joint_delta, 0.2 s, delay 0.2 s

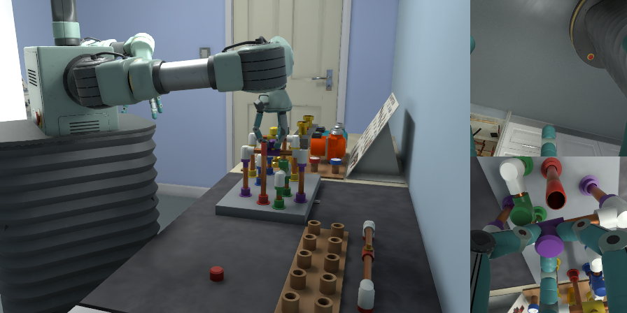R joints 99 51 -92 104 -122 115 108, 483 -279 190, -1 0 -100, 6 100 0, 20, tips 0 -17 144, 16 8 144, -16 9 144. L joints 113 68 -98 135 -113 114 -61, 335 301 216, 0 0 -100, 0 -100 0, 142, tips 0 82 147, 71 -41 147, -71 -41 147. Torso joints 326. Base. Camera -196 -1165 441, 51 82 -25, 85 -53 0

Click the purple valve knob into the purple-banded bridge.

R502502501502500500499502t500498500i502501500m498501500 L500501500501500500501500 B500500500
